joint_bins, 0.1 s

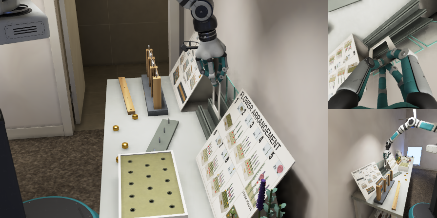R joints 34 59 72 5 37 -17, 653 -386 255, 20 -7 -98, 91 -35 21, 2, tips 0 -5 145, 29 -9 147, 7 9 147, -6 9 147, -29 -10 146. Torso joints 882. Base. Camera -77 -1439 784, 40 80 -45, 89 -46 -2

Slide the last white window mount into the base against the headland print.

123 118 142 126 124 134 1 128 128 128 128 128 128 128 128 128 128 128 128 128 128 128 128 128 128 128
